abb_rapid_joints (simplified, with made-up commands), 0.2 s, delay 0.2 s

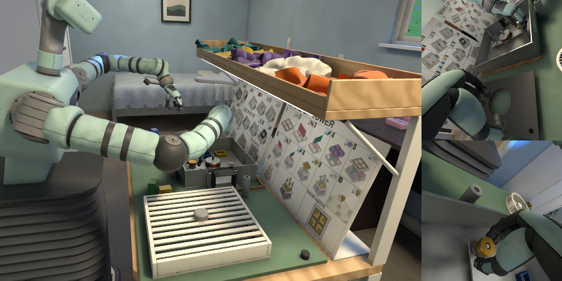R joints 81 33 -55 72 144 -112 -47, 515 -40 52, 0 0 -100, -73 69 0, 33, tips 12 16 104, 17 62 105, 3 62 105. L joints 57 93 -38 114 122 -63 2, 499 286 145, 1 0 -100, -64 77 0, 19, tips 14 -17 90, 14 -61 92, 5 -36 62. Torso joints 158. Base. Camera 297 -978 521, 27 89 -37, 96 -27 4
T_ROB_R: MoveAbsJ [80.9,33.4,-54.8,72.2,143.9,-112.0,-47.1], v10, fine, tool0;
T_ROB_R: g_MoveTo 33.1;
T_ROB_R: Set_thumb [12.5,16.5,104.1];
T_ROB_R: Set_index [17.4,62.1,104.8];
T_ROB_R: Set_middle [3.1,62.2,104.6];
T_ROB_L: MoveAbsJ [57.0,92.9,-37.7,114.4,121.9,-63.0,2.4], v10, fine, tool0;
T_ROB_L: g_MoveTo 19.0;
T_ROB_L: Set_thumb [13.7,-17.2,90.3];
T_ROB_L: Set_index [13.7,-61.3,91.6];
T_ROB_L: Set_middle [5.3,-36.4,62.1];
Set_torso [158.0];
Set_base [0.0,0.0,0.0];

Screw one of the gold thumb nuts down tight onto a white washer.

T_ROB_R: MoveAbsJ [81.0,33.3,-54.9,72.2,144.0,-112.2,-47.0], v10, fine, tool0;
T_ROB_R: g_MoveTo 26.9;
T_ROB_R: Set_thumb [12.5,21.5,105.1];
T_ROB_R: Set_index [17.4,58.1,105.8];
T_ROB_R: Set_middle [3.0,56.9,105.5];
T_ROB_L: MoveAbsJ [56.9,92.8,-37.6,114.3,122.0,-63.0,2.4], v10, fine, tool0;
T_ROB_L: g_MoveTo 19.4;
T_ROB_L: Set_thumb [13.8,-17.2,90.3];
T_ROB_L: Set_index [13.3,-61.3,91.6];
T_ROB_L: Set_middle [5.3,-36.5,61.8];
Set_base [0.0,0.1,0.0];
